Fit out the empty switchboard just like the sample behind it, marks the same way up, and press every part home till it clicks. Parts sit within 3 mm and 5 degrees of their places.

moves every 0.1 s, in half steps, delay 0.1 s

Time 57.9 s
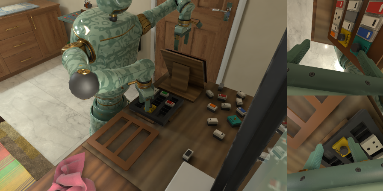C540 R497663422500600500460500592057e452590372 L552626511500600500441500419110e554579584

R431496425
R429496424
R431498422
R431498422
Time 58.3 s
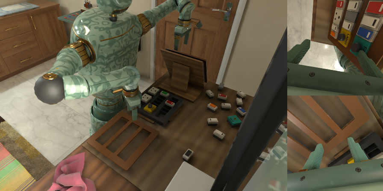C540 R483662406500600501460499592057e428590366 L552626511500600500441500419110e554579584

R432498424
R439498434
R451498447
R466500463
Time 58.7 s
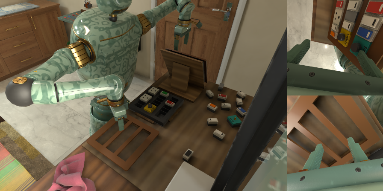C540 R469662392500600501460499592057e404594368 L552626511500600500441500419110e554579584

R478500474
R488500484
hold
hold
